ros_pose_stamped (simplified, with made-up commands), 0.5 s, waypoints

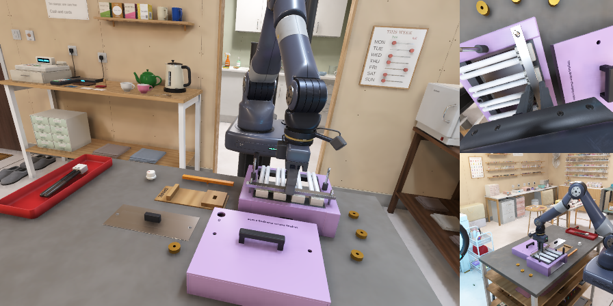R 523 139 974, 0 0 -100, 100 1 0, 15. Base. Camera 1094 84 1290, -91 -16 -39, -20 98 6
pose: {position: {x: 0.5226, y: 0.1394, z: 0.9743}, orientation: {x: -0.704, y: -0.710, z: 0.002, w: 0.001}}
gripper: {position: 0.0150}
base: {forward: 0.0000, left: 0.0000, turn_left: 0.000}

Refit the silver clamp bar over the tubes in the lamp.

pose: {position: {x: 0.5227, y: 0.1396, z: 0.9745}, orientation: {x: -0.704, y: -0.710, z: 0.001, w: 0.001}}
gripper: {position: 0.0361}
base: {forward: -0.0001, left: -0.0003, turn_left: 0.000}
